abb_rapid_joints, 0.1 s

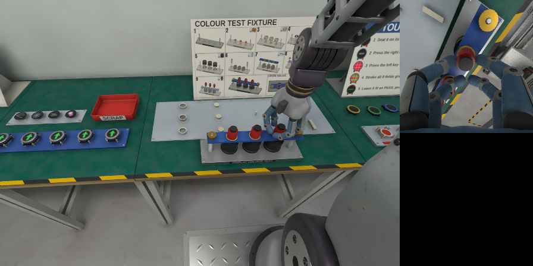R joints 12 11 137 0 32 137, 638 -77 121, 0 0 -100, -86 -51 0, 31, tips 18 -24 147, 18 23 147, -18 10 143, -18 -9 143. Torso joints 384. Base. Head -4 51. Camera 298 185 546, 63 -4 -78, -7 -100 0
MoveAbsJ [12.5,11.0,136.6,-0.4,32.5,137.0], vmax, fine, tool0;
g_MoveTo 30.6;
Set_thumb [18.0,-24.0,146.7];
Set_index [18.4,22.7,147.2];
Set_middle [-18.4,9.6,142.6];
Set_ring [-18.4,-9.2,143.1];
Set_torso [384.1];
Set_base [0.0,0.0,0.0];
Set_head [-3.8,50.8];

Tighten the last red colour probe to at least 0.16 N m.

MoveAbsJ [13.7,10.6,137.3,-0.4,32.1,105.9], vmax, fine, tool0;
g_MoveTo 37.1;
Set_thumb [18.0,-28.0,146.7];
Set_index [18.4,26.7,147.2];
Set_middle [-18.4,13.0,143.4];
Set_ring [-18.4,-12.5,144.0];
